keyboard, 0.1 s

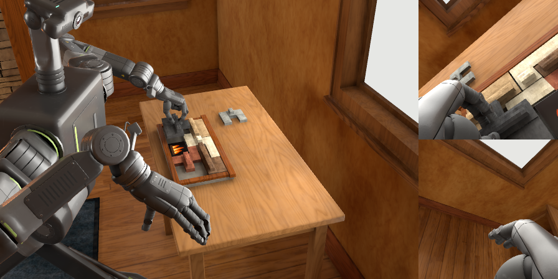R -94 613 645, 0 100 -1, 99 0 -16, 96, tips 15 -12 123, 21 106 124, 4 106 125, -13 107 122, -28 104 102. L -160 833 1443, 0 100 0, -97 0 -23, 11, tips 14 -34 124, 23 -60 125, 6 -60 125, -10 -43 56, -22 -42 51. Base. Camera 910, -2 54 84, 100 4 0

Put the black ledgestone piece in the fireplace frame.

L> x11
